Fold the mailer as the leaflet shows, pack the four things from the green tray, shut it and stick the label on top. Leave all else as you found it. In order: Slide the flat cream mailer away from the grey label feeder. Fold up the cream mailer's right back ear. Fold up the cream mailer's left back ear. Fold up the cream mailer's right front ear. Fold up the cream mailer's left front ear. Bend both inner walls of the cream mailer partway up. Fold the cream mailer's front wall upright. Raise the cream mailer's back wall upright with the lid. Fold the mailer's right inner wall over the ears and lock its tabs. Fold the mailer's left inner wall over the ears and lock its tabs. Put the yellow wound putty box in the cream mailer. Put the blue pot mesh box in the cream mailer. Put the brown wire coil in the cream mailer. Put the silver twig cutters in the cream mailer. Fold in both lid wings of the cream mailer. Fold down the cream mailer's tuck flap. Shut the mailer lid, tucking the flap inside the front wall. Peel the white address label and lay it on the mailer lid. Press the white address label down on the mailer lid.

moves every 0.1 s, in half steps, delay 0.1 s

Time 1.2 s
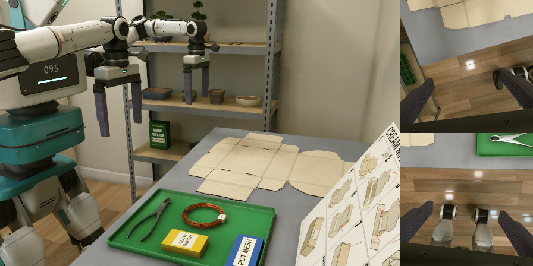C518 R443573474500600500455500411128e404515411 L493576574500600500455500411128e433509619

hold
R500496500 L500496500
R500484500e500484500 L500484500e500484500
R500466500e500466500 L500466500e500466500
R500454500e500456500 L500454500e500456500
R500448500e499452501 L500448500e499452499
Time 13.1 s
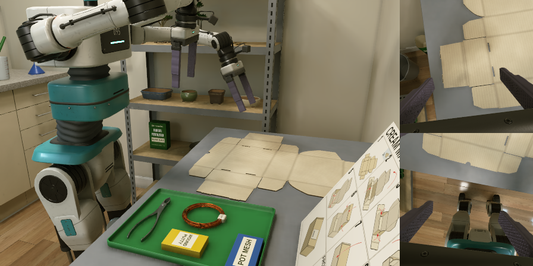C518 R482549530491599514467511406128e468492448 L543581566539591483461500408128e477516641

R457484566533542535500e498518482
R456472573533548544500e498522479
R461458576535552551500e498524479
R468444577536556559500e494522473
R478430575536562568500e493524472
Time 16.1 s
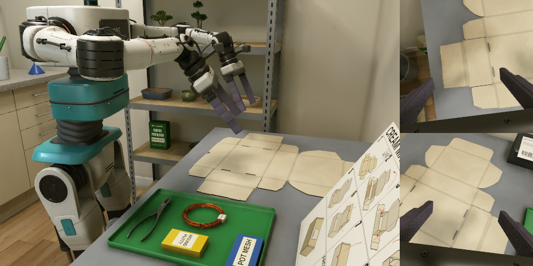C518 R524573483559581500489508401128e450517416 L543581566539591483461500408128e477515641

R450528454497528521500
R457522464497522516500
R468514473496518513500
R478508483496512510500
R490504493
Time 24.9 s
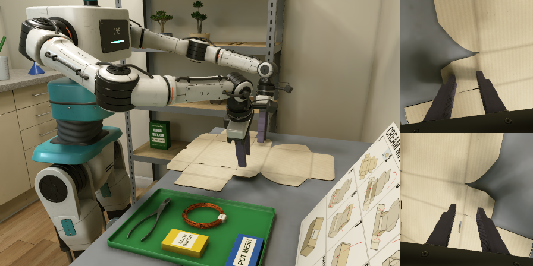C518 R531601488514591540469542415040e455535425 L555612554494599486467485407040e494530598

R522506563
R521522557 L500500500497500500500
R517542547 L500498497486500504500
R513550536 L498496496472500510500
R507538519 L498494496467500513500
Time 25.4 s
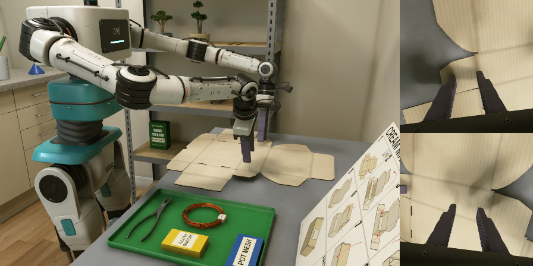C518 R536607503514591540469542415040e462537438 L555611554492597479467477408040e494530599

R503518506 L498490493468500512500
L492476482481500507500
R500502500 L489460471
L487456464
L485464457500500500500
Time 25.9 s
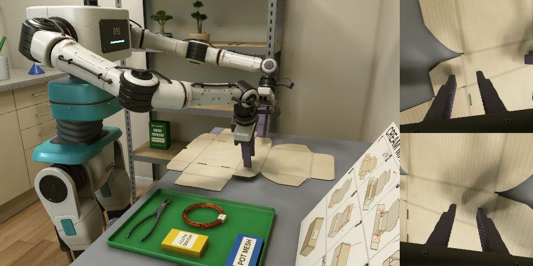C518 R537610504514591540469542415040e462539441 L553604549486591461469459414040e493532600

L482478449
L479490440e504494490
L477508439
L480522442
L482542451
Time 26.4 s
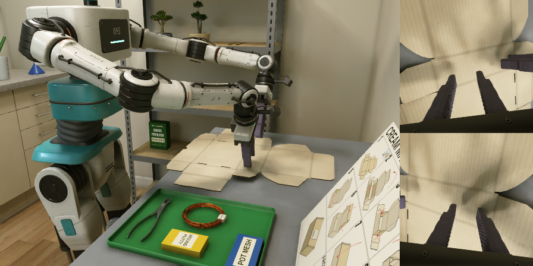C518 R537610504514591540469542415040e462539441 L548602534486591461469459414040e494530599

L487550464
L492536482
R500494500 L500506494
R498458496496500502500e508470491 L502460504504500498500
R497420489492500503500 L503420511511500497500
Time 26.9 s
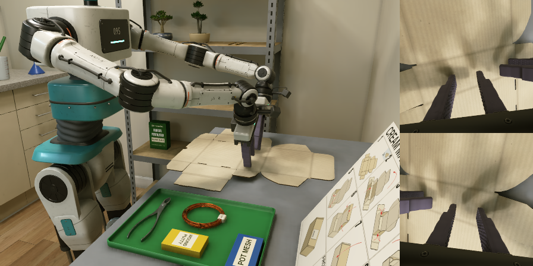C518 R537610504514591540469542415040e462539441 L546610528486591461469458414040e493534593

R486406471489500503500 L509410532512500495500e509446529
R472418453489500503500 L508422556511500497500e502448545
R445446450490500505500 L488448576510500498500
R419474459489500506500 L462474584511500497500
R404494469486500506500 L445494585512500495500
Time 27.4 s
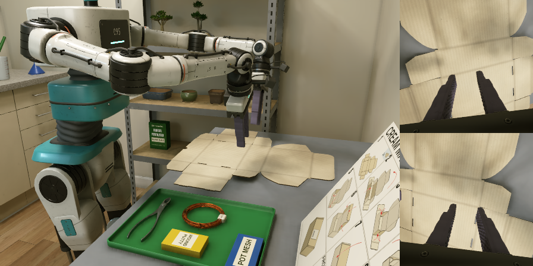C518 R528589494511595530468532411040e461527431 L545590541490595471468469410040e494523605

R400508480488500505500e464492451 L436508580511500497500
R398524491489500506500e465496458 L428524570511500499500
R399534498489498506500 L424534563511502499500
R400538504489498506500 L424536560510502498500
R401538505490500505500 L422536559510500498500
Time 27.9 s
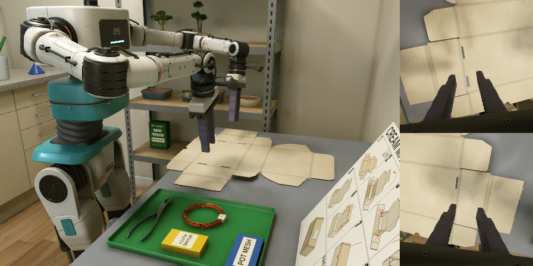C518 R501594491508598519467520408040e451526418 L526594561494598482467481408040e484522630

R401538505490500505500 L421536558510500498500
R407542505489500506500 L425540556511500497500e456496552
R428556505489500506500 L441556544511500497500
R449568505489500506500 L460566529513500498500
R473548503 L479546514
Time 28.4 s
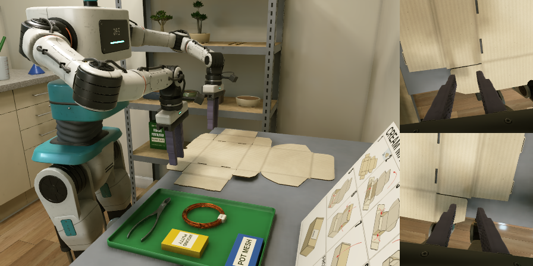C518 R477607492504600509466510406040e447532416 L507607575497600491467491406040e473523644

L493516505503502500500
L499502501
hold
hold
hold
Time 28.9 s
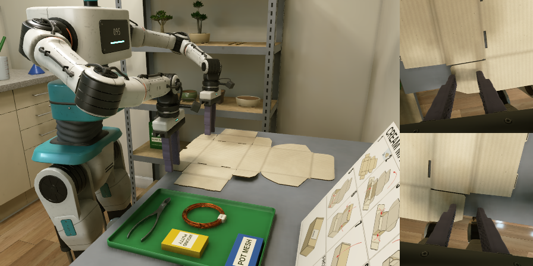C518 R475611492503600507466508406040e448535417 L506611576498600494466494406040e472525644

R506500514500498500500e515494513 L505500515500498500500
R511500526 L509500529
R508500524 L505500524
hold
hold
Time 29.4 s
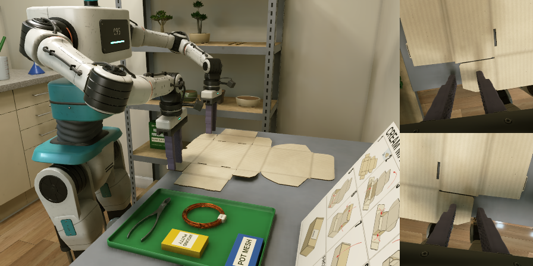C518 R477611496502600507467507406040e451535421 L507611581497600494467494406040e470524646

hold
R538478494503500500520 L525480469496500502520
R576460488506500497500 L551462438493500502500
R595466478506500497500 L566468424493500502500
R596484471 L567484423494500503500
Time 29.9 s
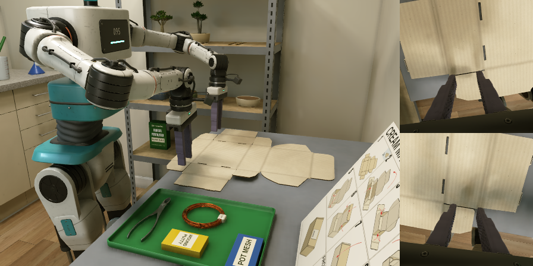C518 R487606494504599510467510406040e452532421 L514606572497600491467490406047e475524642

R596492468503500500500 L570494423493500502500
R597494467e518490519 L573498423493500502500
R596498465501500499500e524490527 L571500424493500502500
R596502465e524492530 L571500424492500500500
R593512466503500497500 L570504429493498499500
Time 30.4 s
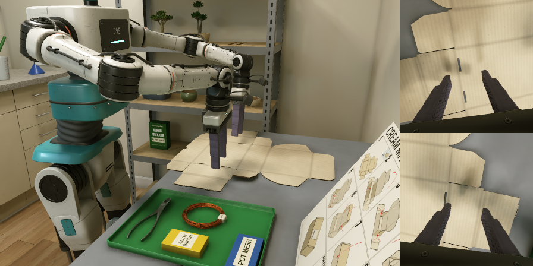C518 R514604485503599512467512406060e457529426 L533604551493599485467483407060e488527620

R585524469 L569510436494498500500
R553540483 L560526455
R523548499 L548540474
R511532518 L528542490500500497500
R510510531500500497500 L510532501
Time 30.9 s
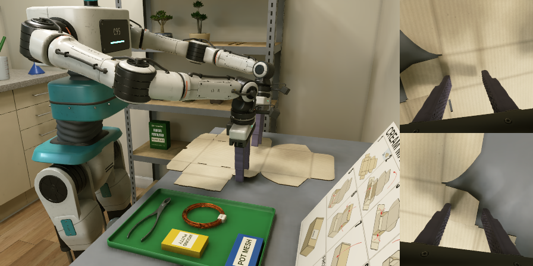C518 R529611481503599513467514407060e462533435 L548609538492598481468479408060e494531595

R508492526507500495500 L503518506
R507482519515500495500
R507472519522500493500
R508466524525500490500
R510466531528500490500
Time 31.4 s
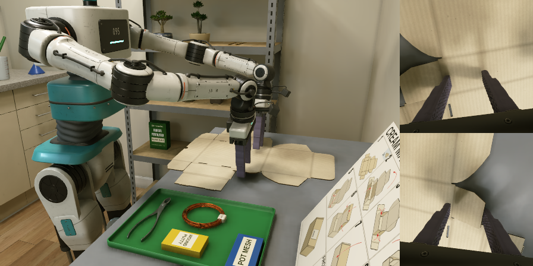C518 R531608486508597523467525409061e461534434 L549612538493598482468481407060e494532593

R510470533526500492500e485502478
R510472533519500493500
R514472535512500495500
R518480546
R521490557
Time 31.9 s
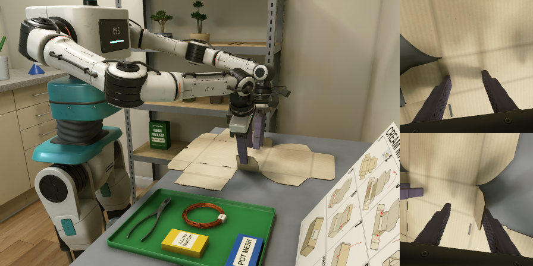C518 R533600494514591539470542414060e458534430 L549612538494598482468481407060e494532593

R523508561
R521526557
R517544547
R514552535
R509544519
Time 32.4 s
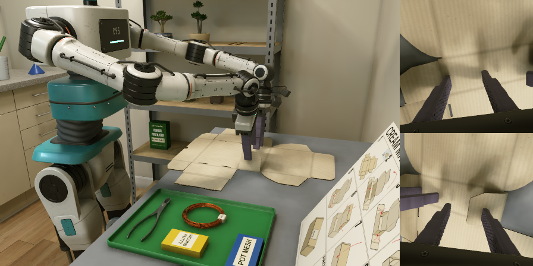C518 R538605509514591540470542414060e465536444 L549612538494598482468481407060e494532593

R505526507 L499510501
R501516501 L502484510499500501500
L507460525501500501500e504470528
L520468553504500498500
L529496575508500497500
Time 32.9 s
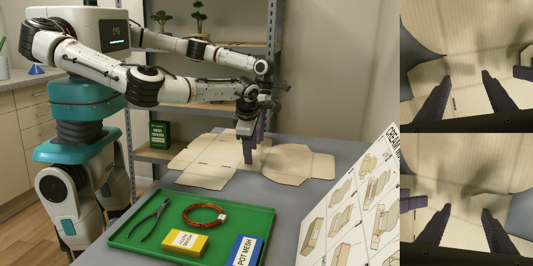C518 R539608511514591539469541414059e465538447 L550606542494598483468482407060e494529595

L531512585511500497500
L530516581511500497500
L520528553507500498500
L510540522504500498500
L504530504
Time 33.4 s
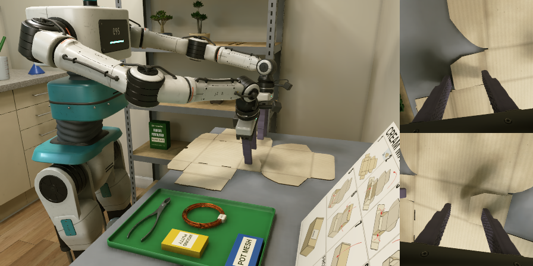C518 R539608511514591539469541414059e465538447 L556611560497600491467490406060e494529600

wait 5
L503502500
hold
hold
hold
L501504487501502501500
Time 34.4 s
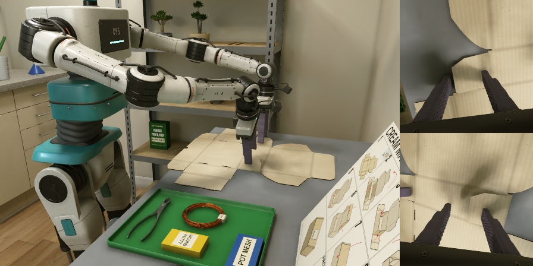C518 R539608511514591539469541414059e465538447 L557613560497600492467491406060e494530599

L499502477
L498492482494500503500
L498480485483500507500
R503514503 L496464480472500510500
L494454473467500510500
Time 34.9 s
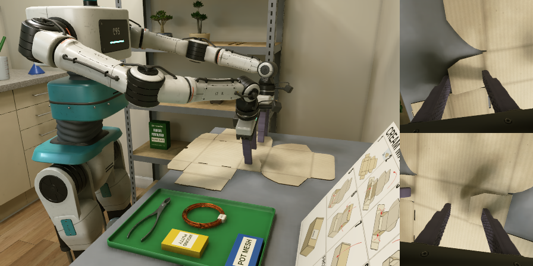C518 R539608511514591538469541414060e465538447 L557611558495599488467487406062e494530598

R503514503504498498500 L491456468467502510500
L488468465471502511500
L490480464479500508500
L488488460488500505500
L485492451e501496499
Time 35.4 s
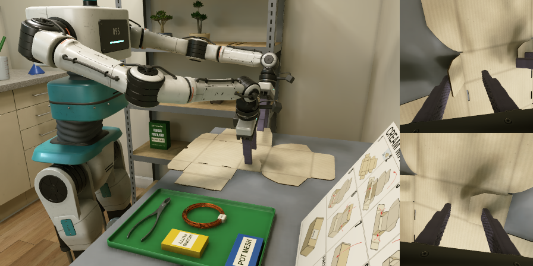C518 R539608511513591539469541414059e465538448 L554601550487592463469461413060e493530601

L480496442e503496494
L480510439499500501500e499504486
L482526443
L485544454
L488552465
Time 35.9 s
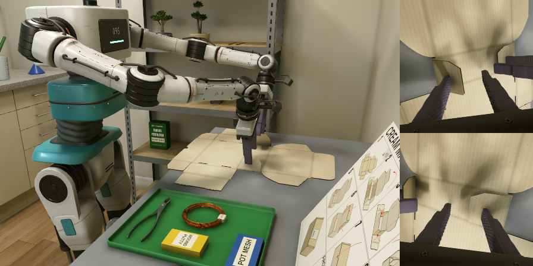C518 R539608511513591539469541414059e465538448 L549602535486591461469459414060e494530598

L495538482
R501508501 L500508494500500500500
R503472503497500500500e507478495 L504466501504500498500
R503430500493500502500e514452494 L505424510510500495500
R492406479492500503500 L505406534511500497500
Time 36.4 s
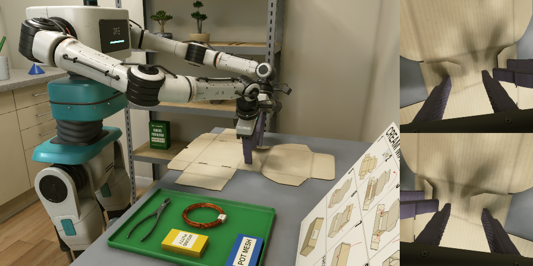C518 R539607511513592538469540414060e466536447 L547606531486592463469460414060e493532596

R475414453492500503500 L496418555510500498500
R449444449492500503500 L466450558508500497500
R423470457490500505500 L430480550508500497500e478486596
R405492468488500505500 L409506541510500498500e471496589
R400506477486500506500 L404524537508500500500e468504577
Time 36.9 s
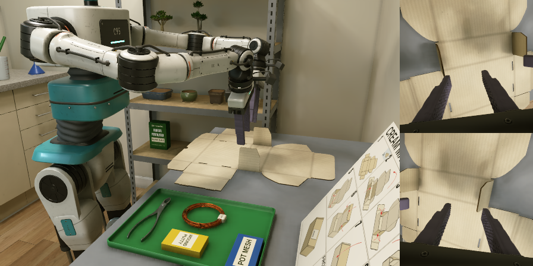C518 R529588501511595529468531411060e463526434 L540588543490595472468470410060e492523613

R397524488488500508500 L404538532506502500500e467512567
R401534496489498506500 L405544530506502500500e467512557
R398540502490498505500 L404544529506500500500e467510551
R400538504490500505500 L405546527506500500500e468510544
R401538505489500506500 L415554526506500500500
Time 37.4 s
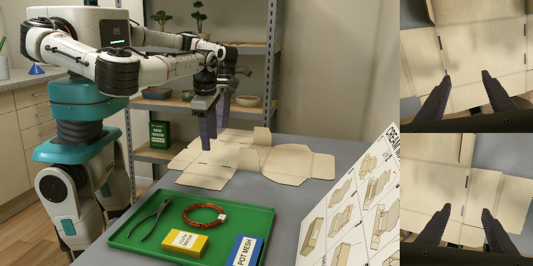C518 R502594498507598519467520408060e455527423 L514598552493597478468477408060e482525632

R404542505489500506500 L428562523
R422558505489500506500e497522503 L455544514
R446570503489500506500 L485516505
R472550504492500503500
R492518500
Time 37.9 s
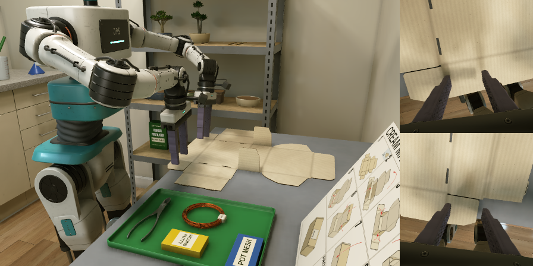C518 R479608499503600508466509406060e453533423 L499609557493598480468479408060e476529639

hold
hold
R501500501
hold
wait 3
R500512500 L497520500
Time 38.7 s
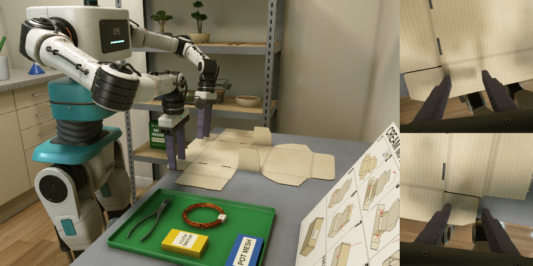C518 R478611500503600507466507406060e454534424 L499609557493598481468479408060e477529638

R502522504499500501500 L497536500
R505518518 L500526500
R510506528 L501516499
R509494519
R506486514504500498500
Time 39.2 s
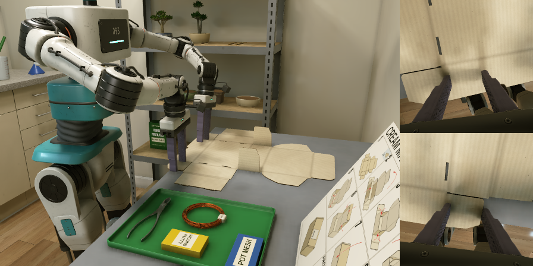C518 R479614502502600505466505406062e456536428 L499612557493598482467481407059e477530638

R508474515511498497500 L500514497
R508464518515498495500
R510458522518500492500 L498514496496502502500
R511458526521500492500
R513460531524500492500
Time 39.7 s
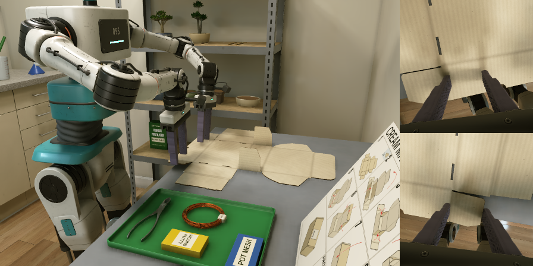C518 R480607504504599511466512407063e454534425 L499612557494598483467482407060e477530637

R511470526521500492500
R500496494510500498500e479496476
R488526462499498501500
R487554458489500503500
R490568475486500504500
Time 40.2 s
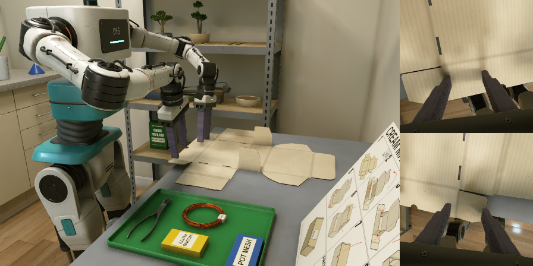C518 R480602504507598521467522408060e450533419 L499612557494598483467482407060e477530637

R497546492492500503500
hold
hold
R503500500
R504500504
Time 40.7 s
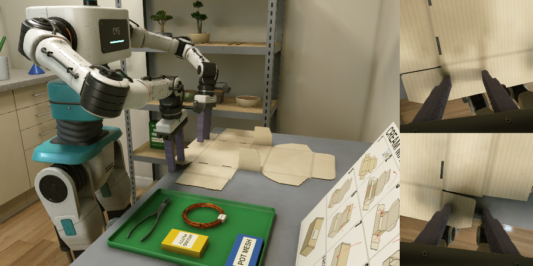C518 R478612500505599514467515407060e449536420 L499612557494598483467482407060e477530637

R511500521503500500500
R516496539507500498500
R514480535517500493500e498496496
R510460525528500490500
R513454531532500488500
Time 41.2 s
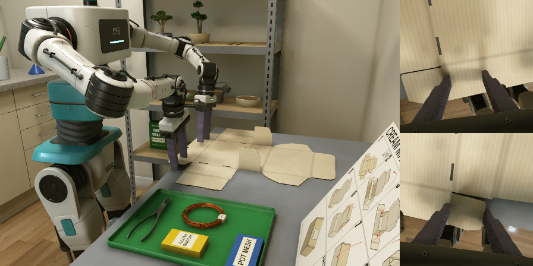C518 R480611504506598519467520408062e450537421 L499612557494598483467482407060e477530637

R514460532528500490500
R513466533521500492500
R515472537512500495500
R518482549
R523492558
